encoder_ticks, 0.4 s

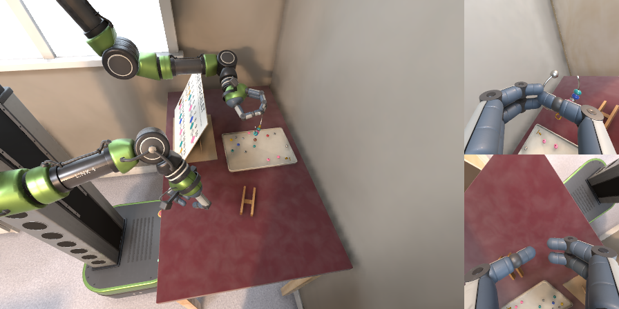R joints -17 -18 113 -32 -71 -124, 398 -176 146, 0 0 -100, -82 57 0, 16, tips 0 -17 130, 12 16 130, -12 16 130. L joints 4 16 72 66 -91 -20, 656 51 277, 63 -76 -14, -72 -52 -46, 0, tips 0 3 129, 12 -6 132, -12 -7 132. Torso joints 784. Base. Camera 459 -483 732, 12 63 -77, 99 -16 2
1852,1845,3334,1680,1240,641,16,0,-17,130,12,16,130,-12,16,130,2088,2226,2872,2796,1013,1820,0,0,3,129,12,-6,132,-12,-7,132,784,0,0,2048

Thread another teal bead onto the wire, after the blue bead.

1845,1845,3334,1677,1236,646,16,0,-17,130,12,16,131,-12,16,130,2092,2226,2871,2798,1010,1817,0,0,0,127,12,-1,129,-12,-2,129,784,-44,-71,1915
